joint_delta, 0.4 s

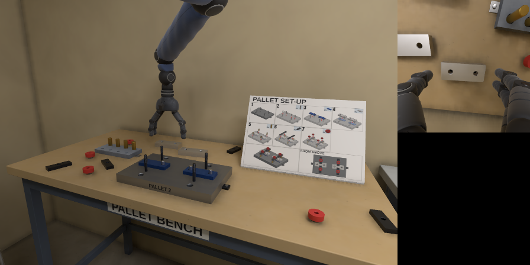R joints 88 30 -112 69 -68 7 53, 919 -282 929, -1 1 -100, 22 98 1, 138, tips 0 -81 177, 15 79 179, -15 79 179. Torso joints 878. Base. Camera -187 -543 1239, 96 10 -26, 10 -99 1

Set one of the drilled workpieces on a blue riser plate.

R497499499497504498494501t500500500i500500500m500500500 B500500500
